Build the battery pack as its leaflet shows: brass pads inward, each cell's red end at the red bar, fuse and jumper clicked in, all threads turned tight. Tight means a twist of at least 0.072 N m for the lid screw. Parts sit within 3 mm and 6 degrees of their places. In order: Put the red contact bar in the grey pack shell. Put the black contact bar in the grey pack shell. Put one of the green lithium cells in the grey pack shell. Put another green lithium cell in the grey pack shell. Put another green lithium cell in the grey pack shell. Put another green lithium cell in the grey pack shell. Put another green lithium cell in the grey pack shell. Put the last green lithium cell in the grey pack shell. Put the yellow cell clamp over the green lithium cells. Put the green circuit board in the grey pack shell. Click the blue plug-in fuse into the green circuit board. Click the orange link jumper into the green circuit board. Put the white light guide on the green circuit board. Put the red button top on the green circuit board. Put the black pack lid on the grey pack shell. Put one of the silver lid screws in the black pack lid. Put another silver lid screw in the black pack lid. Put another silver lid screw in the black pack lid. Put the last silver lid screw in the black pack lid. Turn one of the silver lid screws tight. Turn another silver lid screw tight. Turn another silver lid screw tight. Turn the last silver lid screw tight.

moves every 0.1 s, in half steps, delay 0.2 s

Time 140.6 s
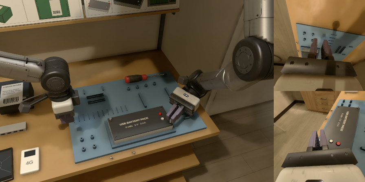C544 R529651372436532430426500567008e569572355 L445642365500600500470500595016e377554347

R500508500
R500508500
R500508500
hold
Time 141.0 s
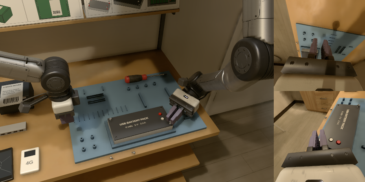C544 R529653372436532430426500567008e569573356 L445642365500600500470500595016e377554347

hold
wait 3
R501500502499500498510
R501500502499500498508
L500500500
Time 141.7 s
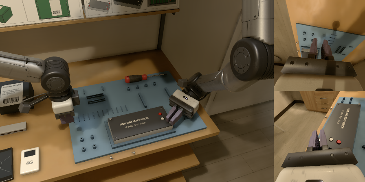C544 R529653373436532430426500567008e569573357 L445642365500600500470500595016e377554347

hold
hold
hold
hold
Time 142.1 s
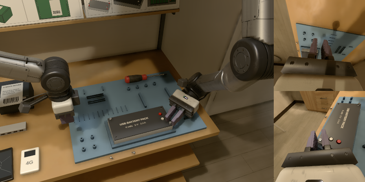C544 R529653373436532430426500567016e569573357 L445642365500600500470500595016e377554347

hold
R504486502508498495500 L517506489500484500514
R508476505519492485500 L537512476500468500500
R521486510537486469500 L562520460500450500500
R530502521557480456500 L578526452500434500500
R535508528568476451500 L587528446500426500500
